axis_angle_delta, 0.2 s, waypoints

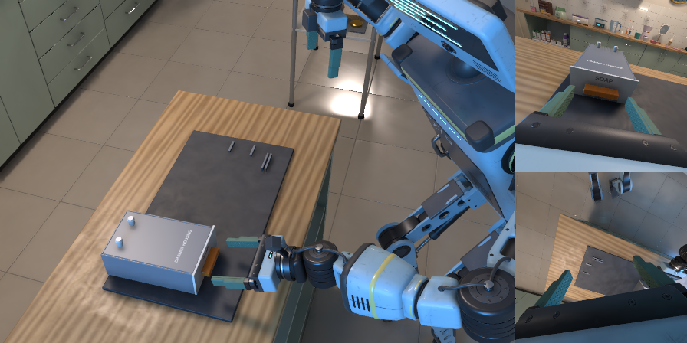R 406 -147 335, 0 0 -100, 0 100 0, 110. L 711 108 58, 81 -52 -27, -54 -84 -1, 92. Base. Camera 849 778 981, -22 -68 -70, -95 31 -1

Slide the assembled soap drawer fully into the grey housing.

right position: 0.0 0.0 0.0
left position: -1.6 1.0 3.0; rotation: 0.74 -0.15 -0.66 0.1
